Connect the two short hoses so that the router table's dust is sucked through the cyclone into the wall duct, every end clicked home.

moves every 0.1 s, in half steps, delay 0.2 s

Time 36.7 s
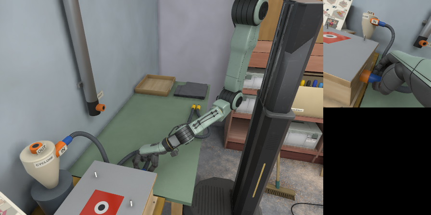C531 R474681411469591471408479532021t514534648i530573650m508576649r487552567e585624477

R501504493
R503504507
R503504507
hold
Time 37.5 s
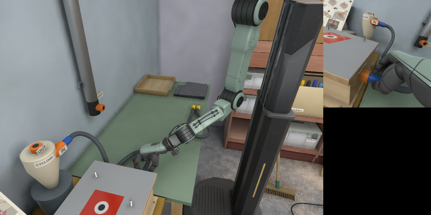C531 R474681412469590469407479531021t517535648i531573650m508576650r487552567e586624478

R501502497t501500500i500501500m500501500
R500502496t501500500i500501500
Rt501500500i500501500m500501500
Rt500499500i500501500m500501500
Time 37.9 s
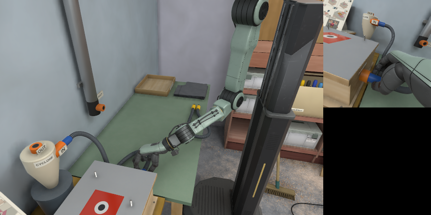C531 R474681412470590469407479531024t516533648i531575650m508577650r487552567e586624478

Rt500498500i500503500m500503500
Rt501494500i500509500m500507500r500498503
Rt502490500i500514499m500510500r500498506
R500500500t502492500i500511500r500499507
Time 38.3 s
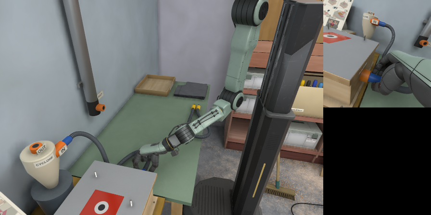C531 R474682412470590469407480531028t516531648i531577650m508580650r487552567e586624478

Rt502497500i500505500r500499507
Rr500499506
R501494502r500498505
R503488503
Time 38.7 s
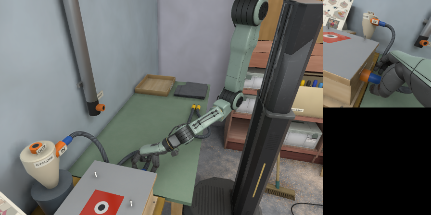C531 R474682412470590469407480531047t519523648i531589650m508589650r487550576e586624478

R508478508
R514470513500504500500
R520464526500510500500
R528464540500518500500
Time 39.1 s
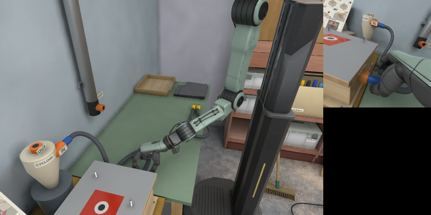C531 R475678413470590469407480532046t519524648i531589650m508589650r487548579e587624479

R535472557500530500500
R541482570499538498500
R544494581497548499500
R545504590498554501500
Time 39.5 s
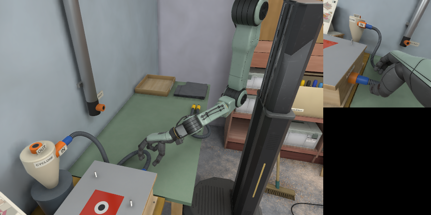C531 R482671423465590475415480548046t519524648i531589650m508589650r487548579e593624484

R544510592500556500500
R542512593499558498500
R542514593499560498500
R540516594501560497500
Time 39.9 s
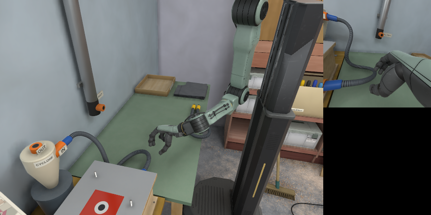C531 R491672444457590489440481578046t519524648i531589650m508589650r487548579e598623489

R538518595501560497500
R538518595502560499500
R539518592502560499500
R539520592502558499500
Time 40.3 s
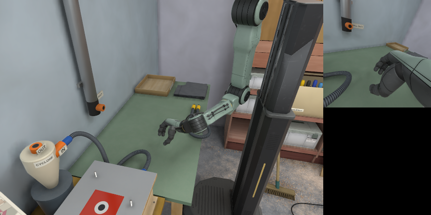C531 R500675466457590507480483596046t519524648i531589650m508589650r487548579e599623490

R538520593502558499500
R540518594500558500500
R544518592500556500500
R546518591502554499500
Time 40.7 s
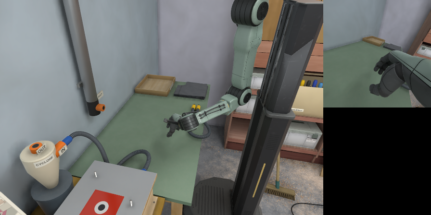C531 R509679487464590525523483596046t519524648i531589650m508589650r487548579e599623487

R546516591501552502500
R548514591501550502500
R549514590501548502500
R550512587501546502500
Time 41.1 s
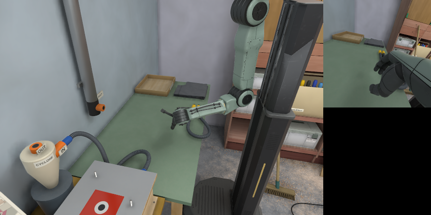C531 R520683508475590536559485579046t519524648i531589650m508589650r487548579e600623484

R549512583501544502500
R547510580501542502500
R548508577501540502500
R548508577501540502500
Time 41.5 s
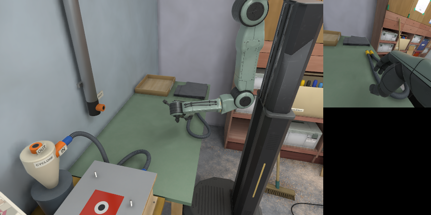C531 R531685527487590541582487555046t519524648i531589650m508589650r487548579e600623480

R548508577499538503500
R548508577499538503500
R550508576501538502500
R551508578500538500500
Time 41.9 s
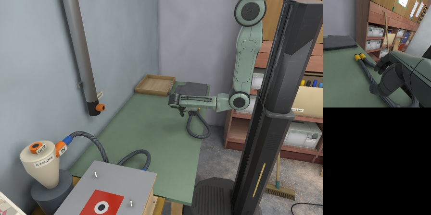C531 R542687544497591542595489529046t519524648i531589650m508589650r487548579e596624478

R553508582499538503500
R553508584499538503500
R554508581498538501500
R548506571498534501500
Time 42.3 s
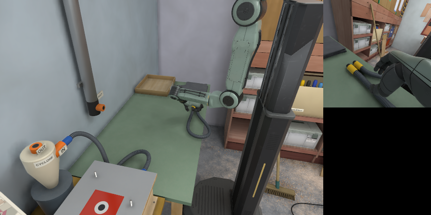C531 R554689561507592540600492501046t519524648i531589650m508589650r487548579e587624481

R539504560498528501500
R527502543498520501500
R518502527500512500500
R510500513502506499500
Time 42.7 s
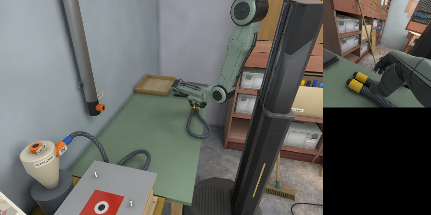C531 R564690575515593535597493478046t519524648i531589650m508589650r487548579e579623492

hold
R500500500
R500502500500500500500
hold
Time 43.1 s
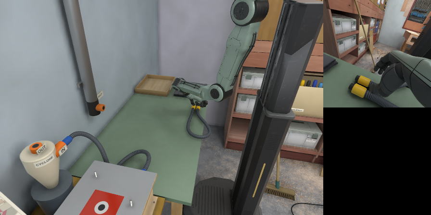C531 R566690578516592535596493474046t519524648i531589650m508589650r487548579e577622495

R507506510500504500500
R514514522500510500500
R520522531500512500500
R521528534500510500500
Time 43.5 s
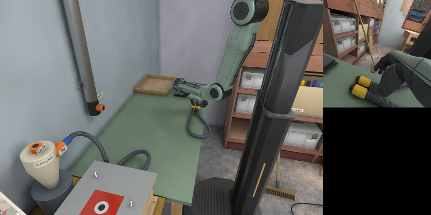C531 R567691579517592534596493472046t519524648i531589650m508589650r487548579e577622496

R516526526500502500500
R507518510500492500500
R494508502500490500500
R482504503
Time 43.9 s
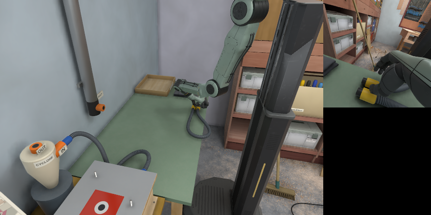C531 R571697585518593533594493468046t519524648i531589650m508589650r487548579e574620504

R476516506
R481530506
R494526502
R509512496
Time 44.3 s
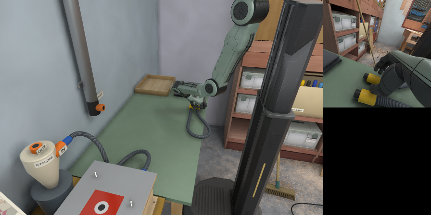C531 R568700586518592534595492471046t519524648i531589650m508589650r487548579e572619505

R513502494
hold
hold
Ri500498500m500498500
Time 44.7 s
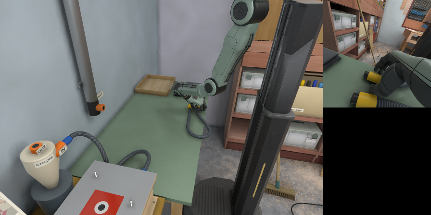C531 R569703586517592534595493471046t519524648i531589650m508589650r487548579e571619506

Rt500504501i500495500m500495500
Rt500504500i500495500m500494500
Rt500504500i500494500m500494500
Rt500505500i500494500m500494500
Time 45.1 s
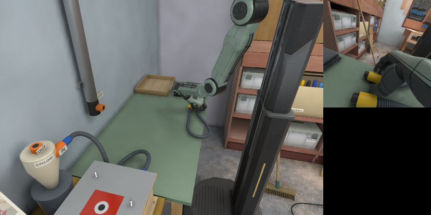C531 R569703586517593534595493471041t519525649i531586650m508586650r487548579e572619506

Ri500494500m500494500
Rt500504500i500494500m500494500
Rt500505500i500494500m500494500
Rt500501500i500494500m500499500
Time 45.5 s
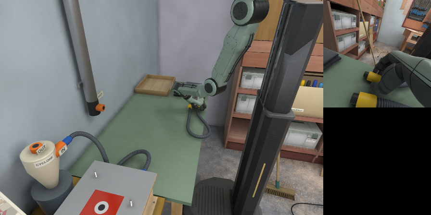C531 R569703586517593534595493471028t520531649i531578650m508578650r487548579e571619506

Rt500505499i499498499m500497499
Rt501517495i498493497m500492496r500500498
Rt503529491i498488496m499487494r500500496
Rt503532489i498485495m499485493
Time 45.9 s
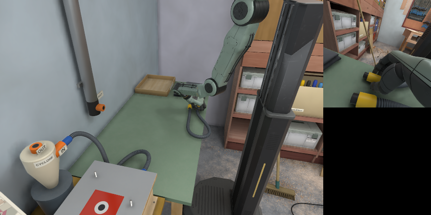C531 R569703586517592534595493471026t519531649i531575650m508576650r487548579e572619506

Rt503532489i498484495m499484493r500500496
Rr500500497
Rr500500497
Rr500501497
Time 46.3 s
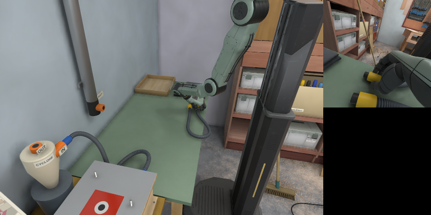C531 R569703586517592534595493471023t519533648i531575650m508575650r487548575e571619506

hold
Rr500501497
hold
Rr500501497
hold
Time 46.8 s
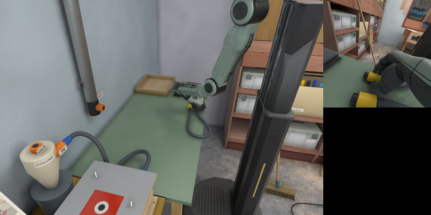C531 R569703586517592534595493471023t519533648i531575650m508575650r487549570e571619506

hold
R500496500r500502499
R497488497500498500500
R488476492500496500500
R477466488501492502500
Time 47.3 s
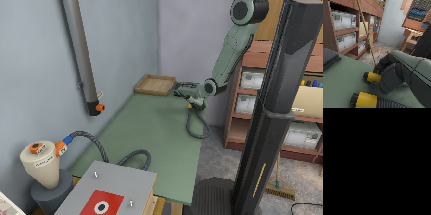C531 R568702586517593534595493471023t519533648i531575650m508575650r487551567e572619506

R463456481501486502500
R449450472501482502500
R435448465501478502500
R424446459501474502500
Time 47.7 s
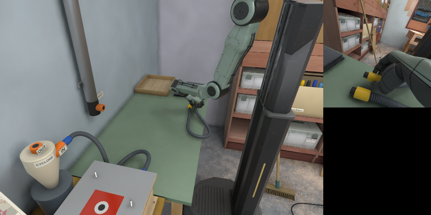C531 R562694582513593536598494479023t519533648i531575650m508575650r487552567e574621500

R418448457499472503500
R416450457499470503500
R416454456501470502500
R415454454502470504500
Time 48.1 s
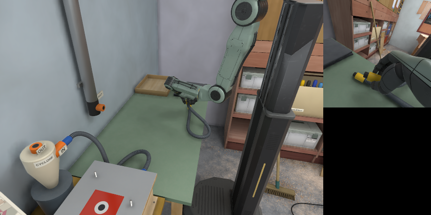C531 R545682573505593538600495499023t519533648i531575650m508575650r487552567e575622492

R415456454500470504500
R414458452499470503500
R413460450499470503500
R415464449500470504500
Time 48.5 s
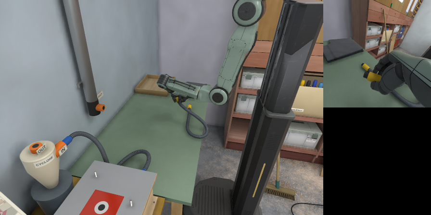C531 R525672563494592538597497522023t519533648i531575650m508575650r487552567e575623488

R414466448501470502500
R414466446501470502500
R415468443499470503500
R416470442499472503500
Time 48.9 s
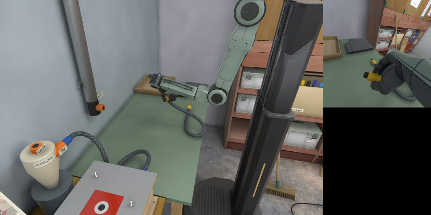C531 R506663551484592537590498544023t519533648i531575650m508575650r487552567e571622486

R418472440499472503500
R419476437498472501500
R420476434498472501500
R420478434498474501500
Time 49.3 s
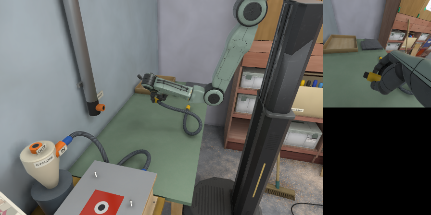C531 R487657538476592532578499562023t519533648i531575650m508575650r487552567e564621484

R421480432498474501500
R421480432497474499500
R422482431497476499500
R424484430497476499500
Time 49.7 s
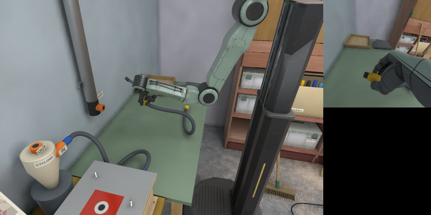C531 R469652522470592526564499577023t519533648i531575650m508575650r487552567e555618481

R424484428498474501500
R422484431498474501500
R427488438497478499500
R432490449497482499500
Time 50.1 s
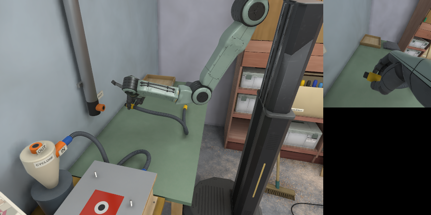C531 R452649506467592520549499587023t519533649i531575650m508575650r487552567e545614476

R443492464498486501500
R457494475498490501500
R471496488498494501500
R484498498
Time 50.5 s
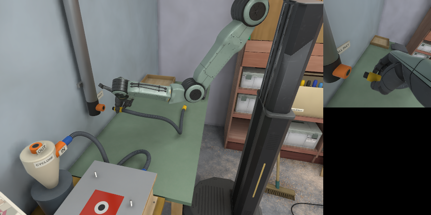C531 R437647495466593515537499593023t519533649i531575650m508575650r487552567e535608471

R494500502498498501500
R498500501
hold
hold
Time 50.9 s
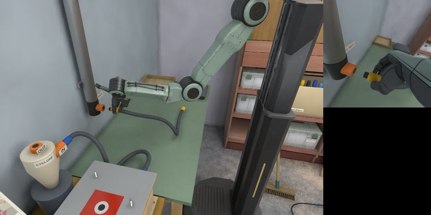C531 R434647494465593513535500594023t519533649i531575650m508575650r487552567e531606470

hold
R482500508501500502500
R462498514
R461498515
R469500509
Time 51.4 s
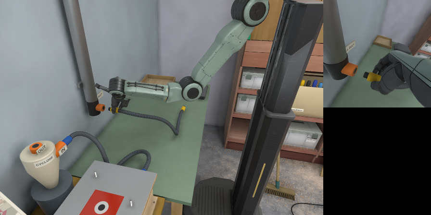C531 R433647495464592513535500594023t519533649i531575650m508575650r487552567e530605471

R480498504501500502500
R488496503
R495502504
R497504503
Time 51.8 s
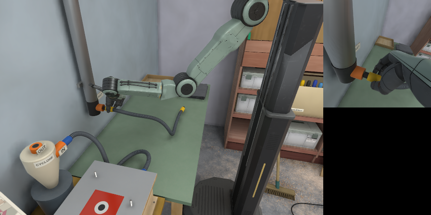C531 R425646497464592514535500594023t519533649i531575650m508575650r487552567e524601471

R497504503
R497504503t505532489i498484494m499485494
R494502502
R490500502
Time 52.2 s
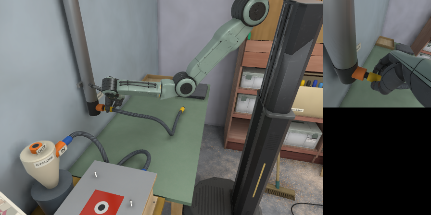C531 R424647498463592514535500594023t518533648i531575650m508576650r487552567e524600471

R482498503
R476496504
R476498504
R471498504
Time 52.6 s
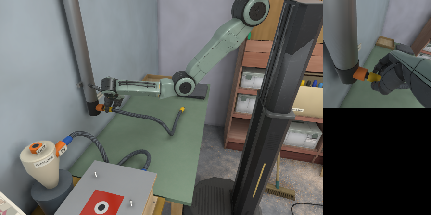C531 R423647498463592514535500594023t518533649i531574650m508576650r487552567e522599471

R469498504
R471500504t506531489i497485495m500484493
R473502503
R475502502499498503500
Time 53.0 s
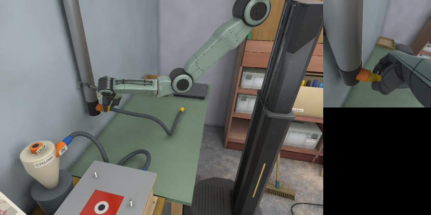C531 R421647499464592514536499593022t516534648i531574649m507576650r487552567e518595471

hold
hold
R493502499
R505500496
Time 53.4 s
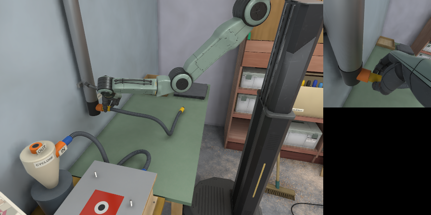C531 R420646499464592514536500593022t514534648i530575650m508576650r487552567e518595471

R505500496
hold
hold
hold
